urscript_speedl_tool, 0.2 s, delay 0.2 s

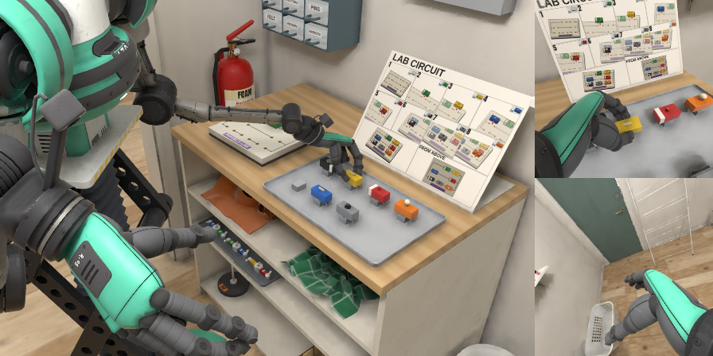R -51 342 337, 76 51 41, 34 23 -91, 96, tips 15 -12 123, 21 106 124, 4 106 125, -13 107 122, -28 104 102. L 200 722 1093, 34 87 -35, -77 4 -64, 23, tips 15 -28 125, 23 -65 126, 6 -66 125, -10 -40 66, -21 -39 59. Base. Camera 766, -1 56 83, 100 2 0

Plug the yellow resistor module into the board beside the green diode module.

speedl(in_tool([0.000, 0.000, 0.000, 0.00, 0.00, 0.00]), a=5) # right
rq_move(0) # right
set_thumb([0.000, 0.000, 0.000]) # right
set_index([0.000, 0.000, 0.000]) # right
set_middle([0.000, 0.000, 0.000]) # right
set_ring([0.000, 0.000, 0.000]) # right
set_little([0.000, 0.000, 0.000]) # right
speedl(in_tool([0.051, -0.006, -0.102, 0.00, 0.00, 0.00]), a=5) # left
rq_move(239) # left
set_thumb([0.000, 0.000, 0.000]) # left
set_index([0.000, 0.010, -0.002]) # left
set_middle([0.001, 0.015, -0.002]) # left
set_ring([0.000, 0.000, -0.010]) # left
set_little([0.002, -0.005, -0.012]) # left
set_base([0.000, 0.000, 0.00])
